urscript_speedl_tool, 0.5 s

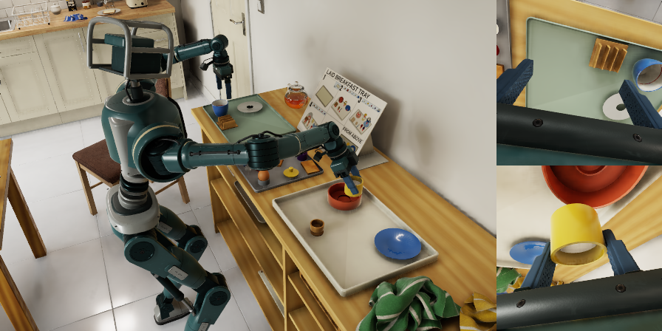R 302 864 1174, 46 87 -19, 38 -1 92, 58. L -152 761 1761, 0 100 0, -38 0 93, 110. Base. Camera 976, -3 55 84, 100 6 0

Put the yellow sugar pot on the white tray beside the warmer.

speedl(in_tool([0.000, 0.000, 0.000, 0.00, 0.00, 0.00]), a=5) # right
rq_move(134) # right
speedl(in_tool([0.000, 0.000, 0.000, 0.00, 0.00, 0.00]), a=5) # left
rq_move(0) # left
set_base([0.001, -0.115, -0.009])
